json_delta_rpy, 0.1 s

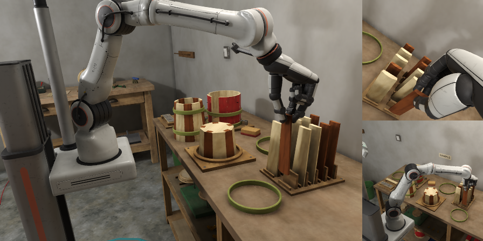R 629 -365 249, 0 0 -100, 100 -1 0, 4, tips 22 55 176, 34 80 178, 9 81 178, -14 58 85, -30 58 77. Base. Camera 126 -1004 494, 25 92 -30, 96 -29 -8

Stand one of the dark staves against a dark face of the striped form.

{"arm": {"position": {"x": -13.8, "y": 5.4, "z": 2.0}, "rotation": {"roll": 0.0, "pitch": 0.2, "yaw": -0.8}, "grip": 0.00, "ring": {"ring_x": 0.1, "ring_y": 0.1, "ring_z": -1.1}, "little": {"little_x": 0.0, "little_y": 0.3, "little_z": -0.9}}}
